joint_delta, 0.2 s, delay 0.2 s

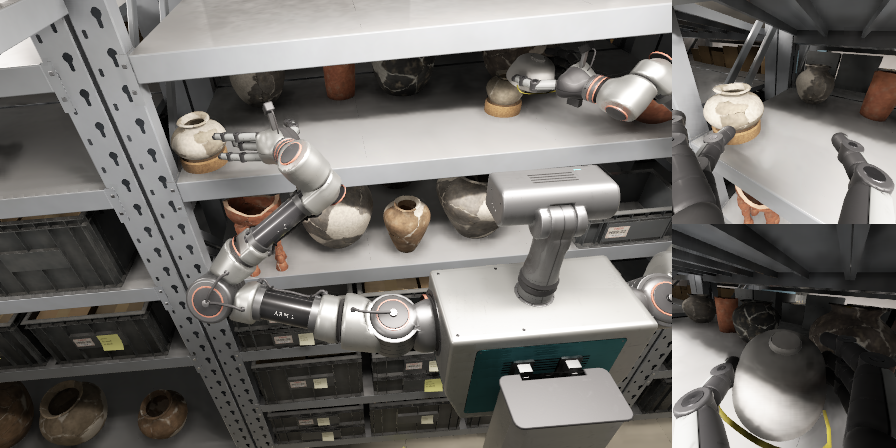R joints 122 56 -72 105 -107 47 -60, 581 -173 1690, 87 49 1, 48 -86 17, 92, tips 0 -60 145, 23 48 147, 0 50 147, -23 52 147. L joints 104 78 -43 138 53 -106 147, 426 505 1668, 89 43 -12, 43 -90 0, 112, tips 0 66 145, 23 -102 129, 0 -64 147, -23 -102 129. Torso joints 874. Base. Camera -476 343 2118, 77 1 -63, -5 -100 -8

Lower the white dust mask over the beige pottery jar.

R484433474421475467485485t500504501i500500500m500497500r500497500 L501499500499500500499501t500500500i500501500m500500500r500500500 T499 B500500500
